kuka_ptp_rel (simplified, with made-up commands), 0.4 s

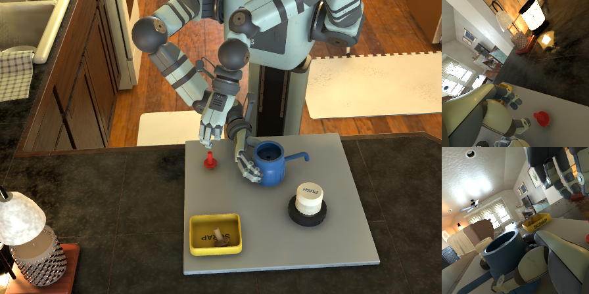R joints 101 6 43 106 -35 54 4, 496 174 967, 22 96 -17, 98 -22 2, 73, tips 13 -3 105, 17 83 105, 3 82 107, -11 82 103. L joints 143 2 48 100 45 -10 7, 517 35 1026, 0 -5 -100, -100 0 0, 27, tips 13 -19 104, 20 -59 105, 5 -59 105, -8 -34 56. Torso joints 682. Base. Camera 1273 393 1799, -66 -29 -69, -38 93 -3

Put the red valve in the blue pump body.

R: PTP_REL {A1 -0.09, A2 -0.02, A3 0.11, A4 -0.15, A5 0.22, A6 -0.09, A7 0.10}
R: GRIP(58.1)
L: PTP_REL {A1 0.08, A2 -0.20, A3 0.06, A4 0.01, A5 0.13, A6 -0.23, A7 0.05}
L: GRIP(26.7)
